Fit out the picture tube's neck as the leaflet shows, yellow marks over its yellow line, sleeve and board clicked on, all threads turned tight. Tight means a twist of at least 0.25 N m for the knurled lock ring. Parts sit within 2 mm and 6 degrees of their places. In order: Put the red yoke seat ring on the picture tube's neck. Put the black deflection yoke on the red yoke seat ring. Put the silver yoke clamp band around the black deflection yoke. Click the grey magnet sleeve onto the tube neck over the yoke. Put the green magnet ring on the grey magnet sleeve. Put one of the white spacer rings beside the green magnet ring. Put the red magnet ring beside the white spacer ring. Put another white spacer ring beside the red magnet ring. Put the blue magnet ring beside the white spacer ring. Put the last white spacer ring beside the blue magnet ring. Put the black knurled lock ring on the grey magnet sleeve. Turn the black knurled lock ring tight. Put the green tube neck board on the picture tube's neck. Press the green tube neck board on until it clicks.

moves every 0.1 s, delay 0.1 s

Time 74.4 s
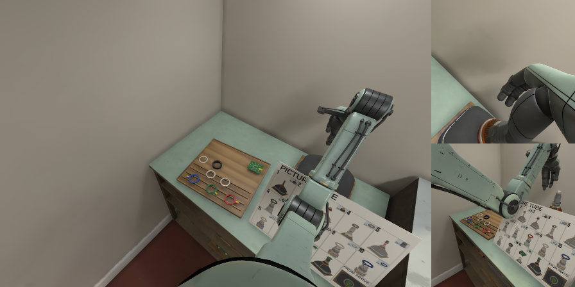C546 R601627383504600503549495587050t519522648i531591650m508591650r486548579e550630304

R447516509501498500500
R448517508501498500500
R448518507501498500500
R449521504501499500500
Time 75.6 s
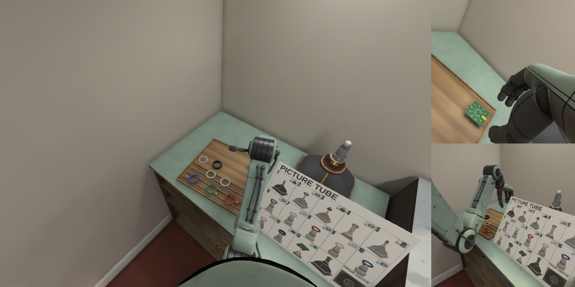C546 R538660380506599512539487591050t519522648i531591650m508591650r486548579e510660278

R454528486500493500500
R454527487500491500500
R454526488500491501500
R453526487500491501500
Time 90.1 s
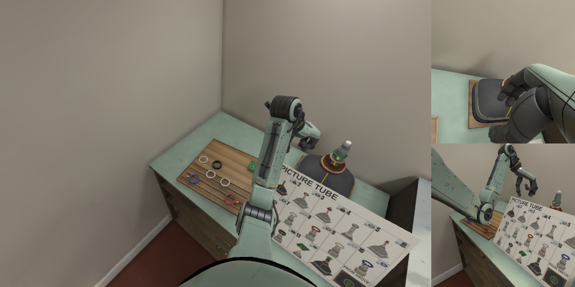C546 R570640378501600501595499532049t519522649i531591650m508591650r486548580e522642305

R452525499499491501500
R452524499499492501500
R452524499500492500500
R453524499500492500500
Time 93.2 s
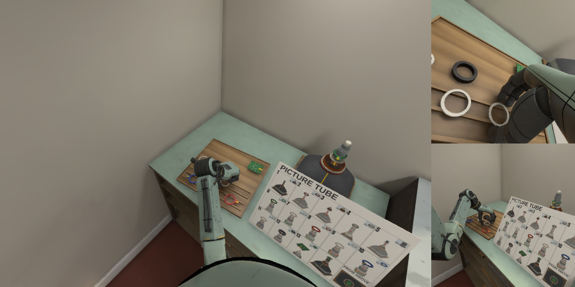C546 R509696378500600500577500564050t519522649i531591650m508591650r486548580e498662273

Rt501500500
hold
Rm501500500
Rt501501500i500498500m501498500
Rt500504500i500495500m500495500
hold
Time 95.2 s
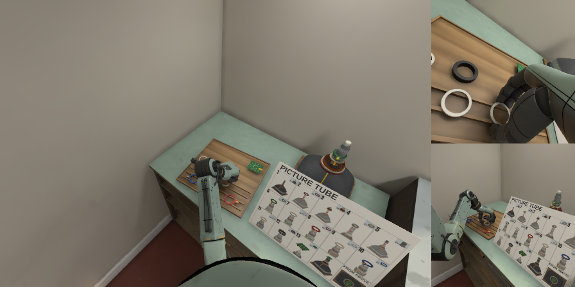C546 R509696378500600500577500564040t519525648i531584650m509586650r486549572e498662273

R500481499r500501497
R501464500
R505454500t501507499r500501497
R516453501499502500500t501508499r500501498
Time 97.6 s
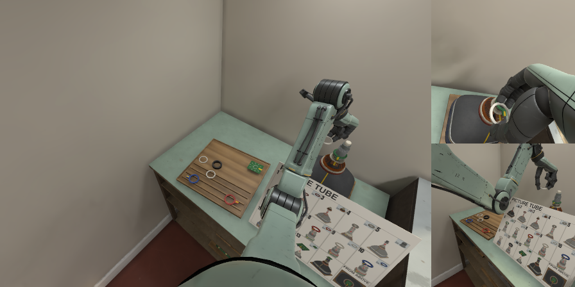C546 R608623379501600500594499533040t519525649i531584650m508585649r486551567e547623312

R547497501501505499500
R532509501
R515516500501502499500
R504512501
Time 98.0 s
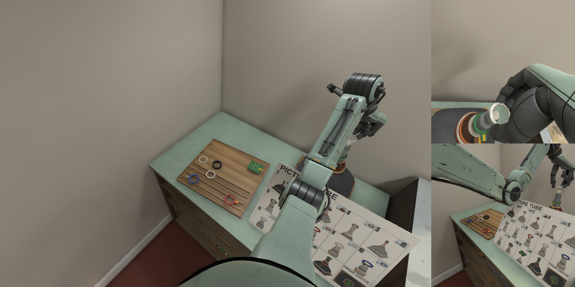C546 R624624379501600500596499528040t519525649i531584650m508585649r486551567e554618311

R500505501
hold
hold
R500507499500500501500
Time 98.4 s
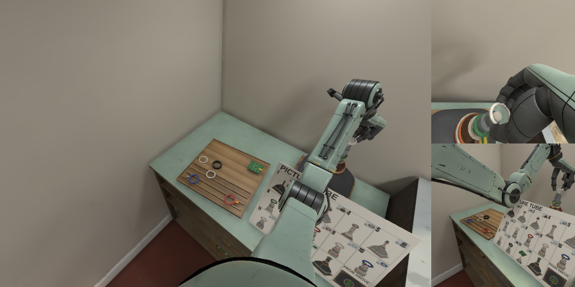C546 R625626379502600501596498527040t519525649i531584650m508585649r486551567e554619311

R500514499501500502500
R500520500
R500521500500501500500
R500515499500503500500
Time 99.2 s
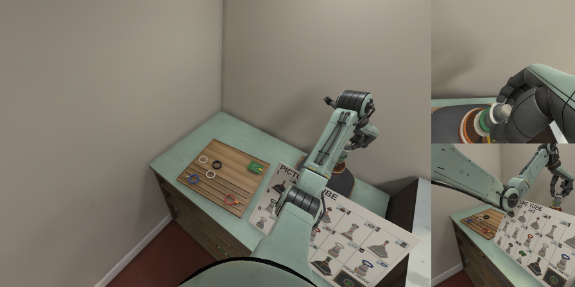C546 R625636379500600501598500518040t519525649i531584650m508585649r486551567e552623310

R499502501500506500500
R499502500500506500500
R500502500500506500500
hold
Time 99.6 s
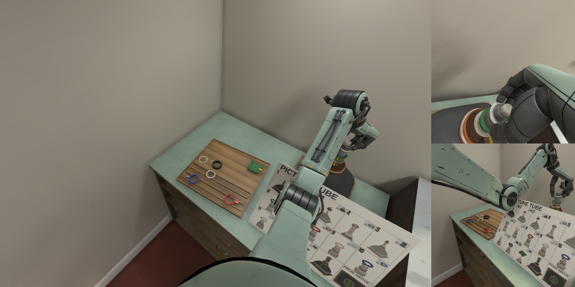C546 R625637379501600502600499508040t519525649i531584650m508585649r486551567e551622311

hold
hold
R500507500
R500513500
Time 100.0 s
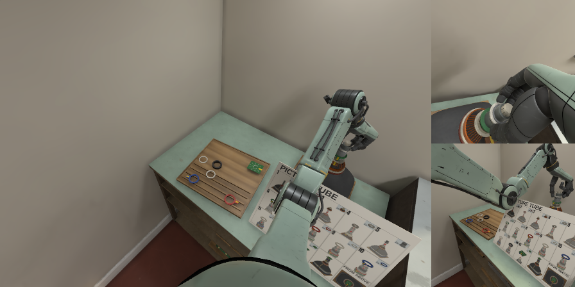C546 R625637379501600502600499507040t519525649i531584650m508585649r486551567e551622311

R500514500
R500511500
R499509499t501510498i500494499m499498500
R499507499
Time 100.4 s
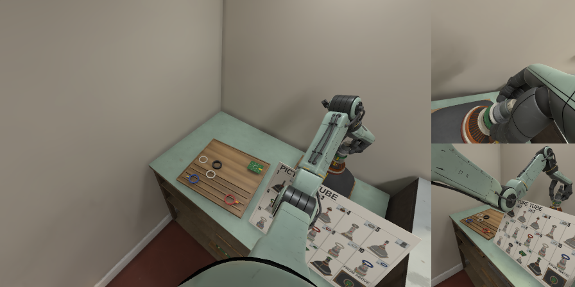C546 R625643379500600502600499507040t519525649i531584650m508585649r486551567e550624309

hold
hold
R500500500
hold
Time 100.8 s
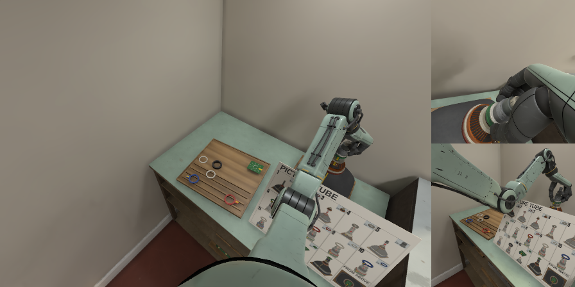C546 R625644379501600502600499507039t519526648i532584650m508586650r486551567e549625309

Rt501506499i499495499
Rt500502500i500498500m500499500
Rt500499500i500501500m500501500
hold
Ri500501500m500501500
Rt500499500i500501500m500502500
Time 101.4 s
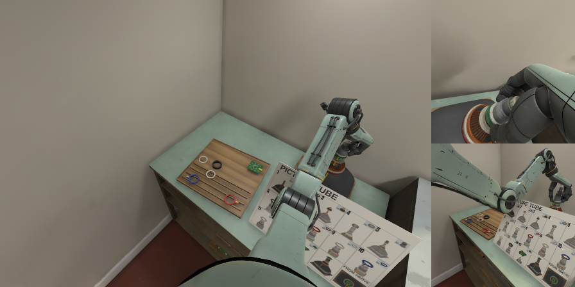C546 R625644379501600502600499507042t519524649i532586650m508587650r486551567e549625309

Rt500497500i500503500m500503500
Rt500496500i500505500m500504500
Rr500499502
Rt501499500i499503500r500499506
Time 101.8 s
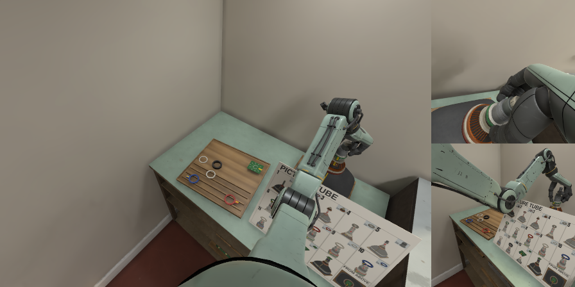C546 R625644379500600502600499507049t518521649i532590650m508590650r486551567e549625309

Ri499501500r500497508
Rt501501500r500498508
Rr500499506
Rr500500504
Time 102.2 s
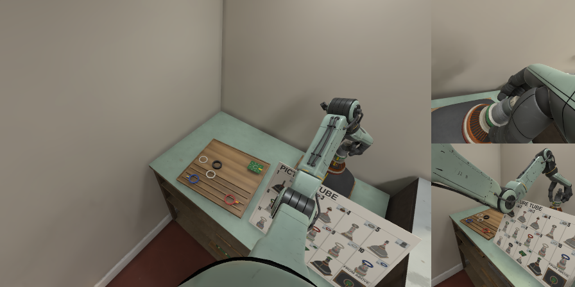C546 R625644379500600502600499507050t519521649i531591650m508591650r486548576e550625309

hold
R500498500
R500488500
R500474500
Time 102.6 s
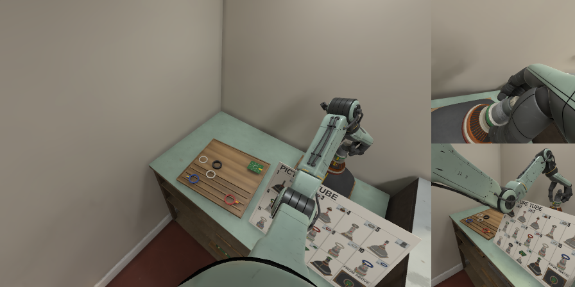C546 R625643379500600502600499507050t519522649i531591650m508591650r486548579e550624310

R499461500
R495453501500499500500
R480457503500495499500
R465467505499491497500
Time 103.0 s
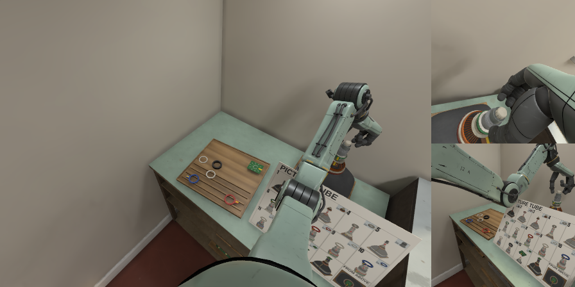C546 R623626379501600502600499508050t519522649i531591650m508591650r486548579e551618314

R452482507499488496500
R446496508500487497500
R444504507500486497500
R445506505500485497500
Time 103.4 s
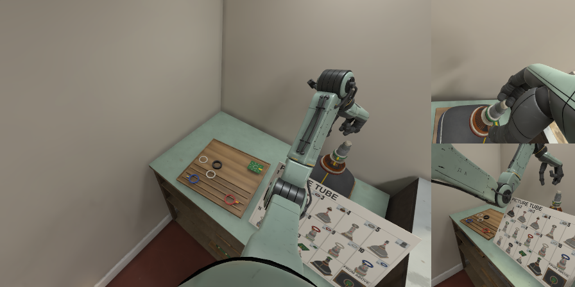C546 R603619382506600503596493526050t519522649i531591650m508591650r486548579e540626315

R445510502501485497500
R445513499501484498500
R446517496500483499500
R449521493500483499500
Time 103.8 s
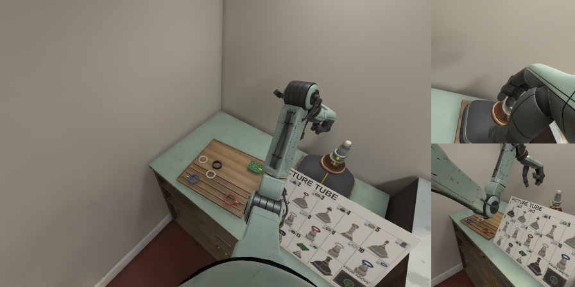C546 R579623383511599507587487547050t519522649i531591650m508591650r486548579e527638309

R451525490500482500500
R453528487500482501500
R455530485500482501500
R457532484499482500500
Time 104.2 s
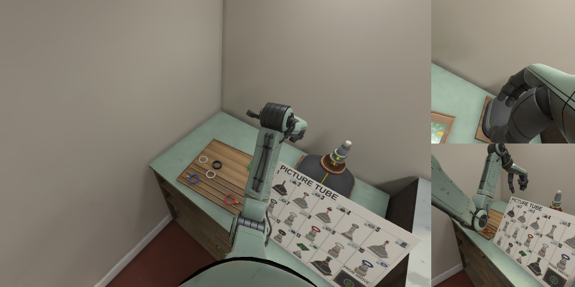C546 R558634379510599510571486569050t519522649i531591650m508591650r486548579e517650296

R459534483499483500500
R460535481500483501500
R462536480500483501500
R465538479500484501500
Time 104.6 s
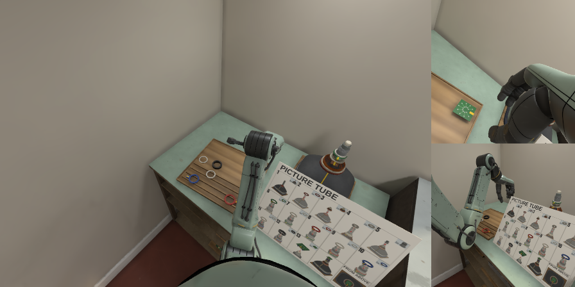C546 R540648371508599512551486585050t519522649i531591650m508591650r486548579e510660277

R466539478500484501500
R467539477500484501500
R468539477500485501500
R469540478500485501500
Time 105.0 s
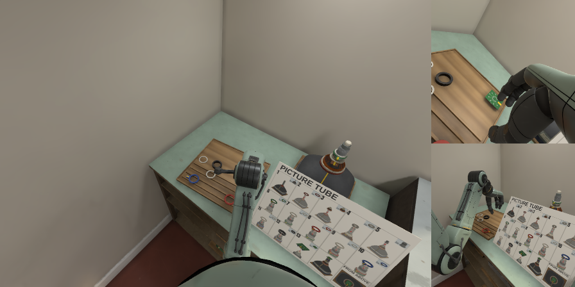C546 R525665362505599513530486595050t519522649i531591650m508591650r486548579e504665255

R472541480500487501500
R477541484500489501500
R486535490500493501500
R494526495
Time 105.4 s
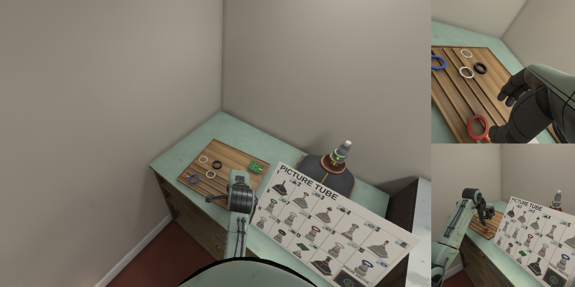C546 R514682354502599513512486598050t519522649i531591650m508591650r486548579e501666239

R499515498
R500505500
hold
hold
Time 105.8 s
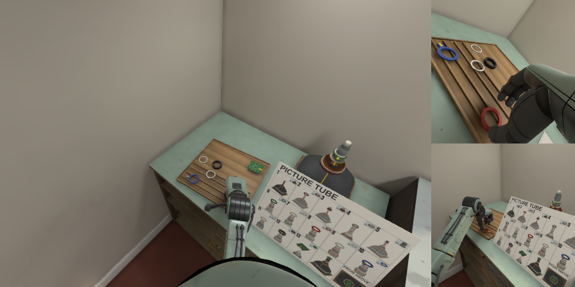C546 R513688354501599514511486598050t519522649i531591650m508591650r486548579e500666236

R500508501
R500515501500499499500
R500515501
R500511501500500500500
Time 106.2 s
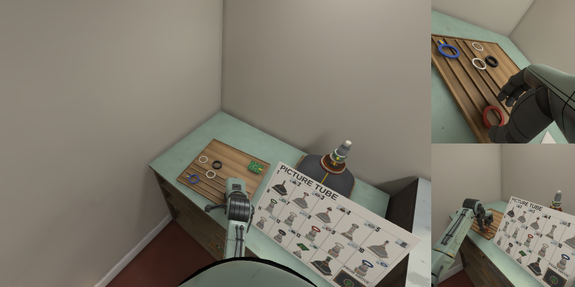C546 R513692354502599513510486599050t519522649i531591650m508591650r486548579e500666235

R500506503
R501503505499500500500
R501501505497500500500
R500502503496500501500
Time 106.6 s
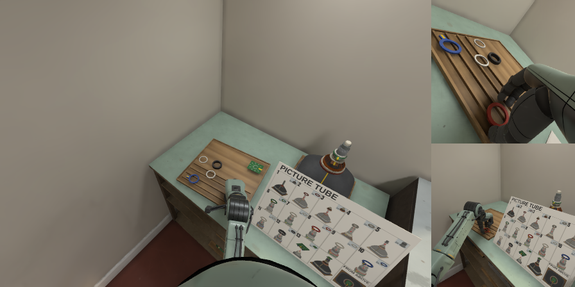C546 R513694355502599512510488599050t519522649i531591650m508591650r486548579e500666238

R500502502496500501500
R501502501496500500500
R500502501496500500500
R500502501496500500500
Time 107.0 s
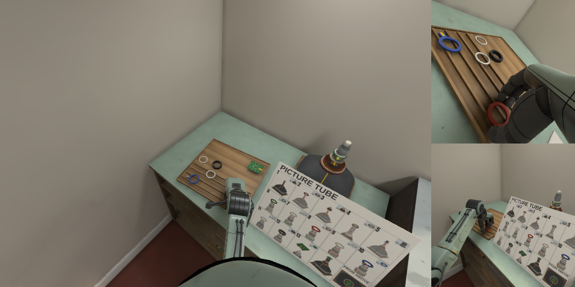C546 R513695356501600506510494599050t520521649i531591650m508591650r486548579e501666242

R500502501496500500500
R500503501496500501500m501500500
hold
hold
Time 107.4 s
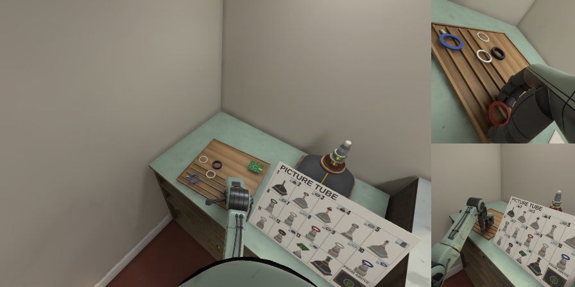C546 R513696356500600501510499599050t520521649i531591650m508590650r486548579e502666245

hold
Ri500497499m500499500
Ri500494499m500496500
Ri500495500
Ri500496500m500496500
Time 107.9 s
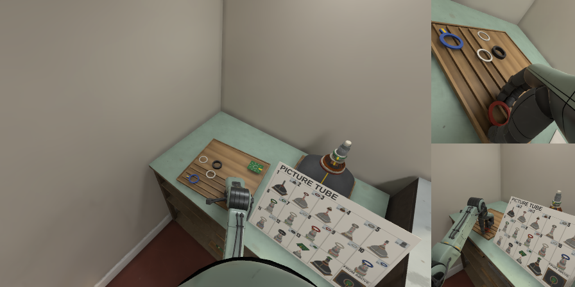C546 R513696356500600500510500599047t520521649i531587650m509588650r486548579e502666245

Rt500503500i500501500m499500500
Rt500509499i500499499m499498499r500500498
Rt501514498i499496499m500496499r500500496
hold
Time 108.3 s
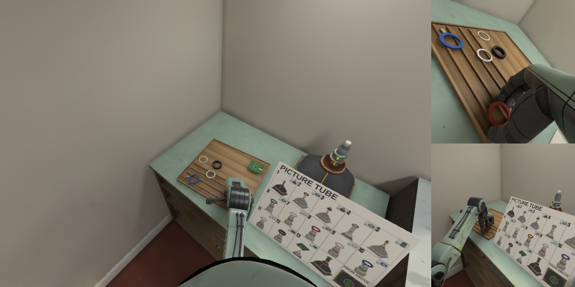C546 R513696356500600500510500599045t520522649i531587649m508587650r486548577e502666245

Rt500513498i499494499m500494498r500500496
Rr500500497
Rt500513498r500500497
Rm500494499r500501497
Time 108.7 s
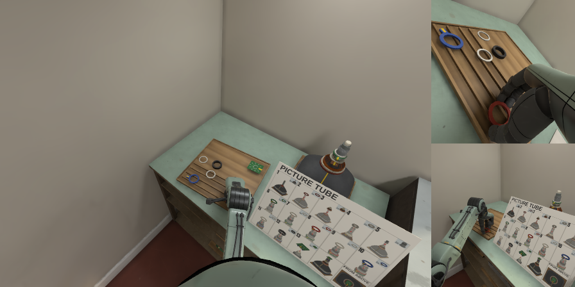C546 R513696356500600500510500599044t520523648i530586649m508586649r486548573e502666245

Rr500501497
R500498500
R500490500r500501497
R501478501
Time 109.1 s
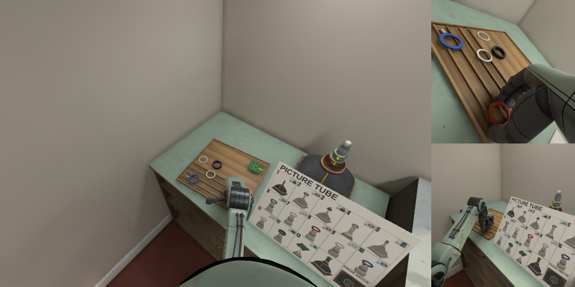C546 R513694356500600500510500599044t519523648i530586649m508587650r486550570e502666245

R503465503500502500500
R507455506500504500500r500502499
R516455513500508500500
R526459521500513500500
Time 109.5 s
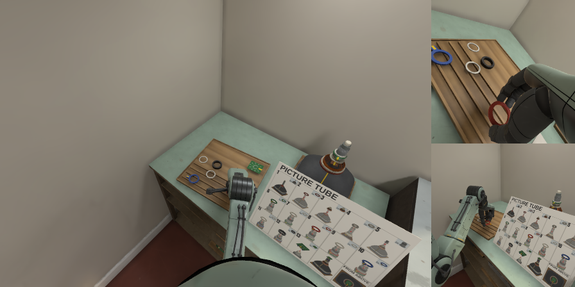C546 R517677359500600501517499599044t519523648i530586649m508587650r486552568e504665256

R533464527500517500500
R536468529500519500500
R536470530500519499500
R536470529501519499500
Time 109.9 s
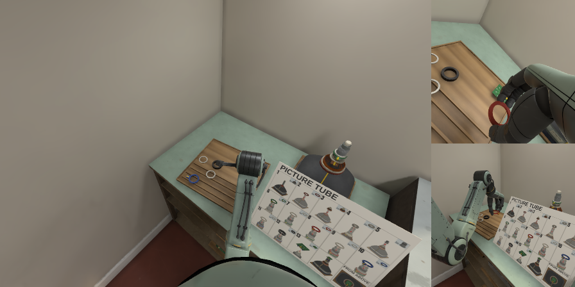C546 R532662371500600501543499590044t519523648i530586649m508587650r486552568e509660277

R535469528501518499500
R534467528501517499500
R532464526501516499500
R532462522501515498500
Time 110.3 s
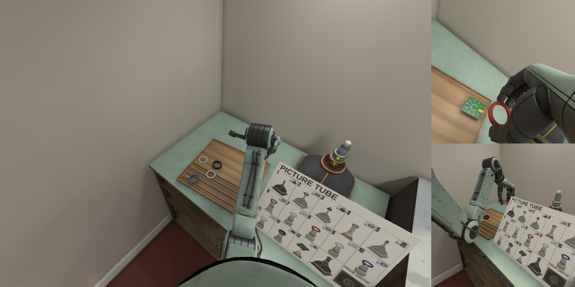C546 R547648383501600502565498576044t519523648i530586649m508587650r486552568e515651295

R536462514501515498500
R540466506501515499500
R545474501501517499500
R548480498501519500500
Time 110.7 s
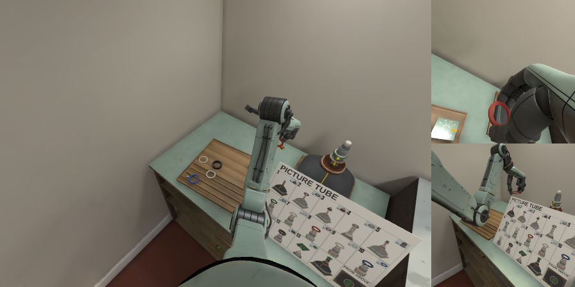C546 R565634387502600503581496558044t519523648i530586649m508587650r486552568e523640308

R548485496500519500500
R548487494500519500500
R548488494500519500500
R549487494500518500500
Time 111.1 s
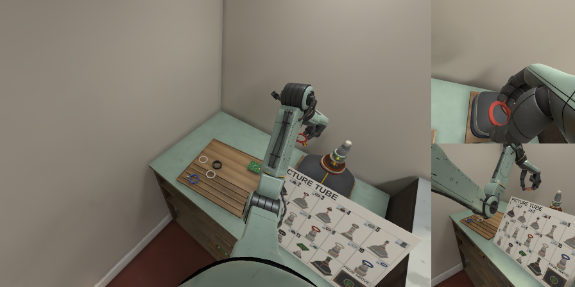C546 R586627384502600502595498532044t519523648i530586649m508587650r486552568e533631313

R549487494500518500500
R549488494500519500500
R548488495500519500500
R548489495500519500500
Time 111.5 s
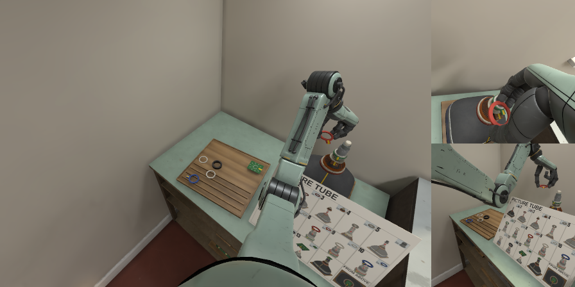C546 R608622381501600501600499504044t519523648i530586649m508587650r486552568e544619317

R546494495500518500500
R542502495501516500500
R527512497501510499500
R511519499500504499500
